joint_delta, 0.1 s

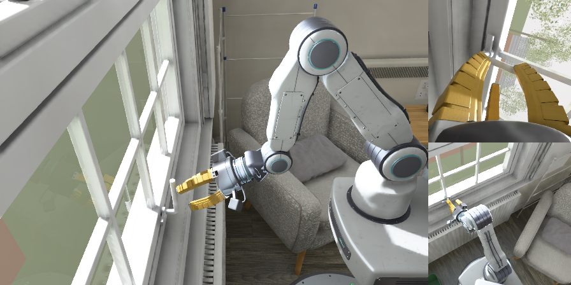R joints -3 34 141 -59 62, 554 25 1033, 90 4 -44, 36 49 79, 46. Torso joints 542. Camera 444 626 1614, 5 -82 -58, -100 -3 -4

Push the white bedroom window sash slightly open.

R532539526431496460
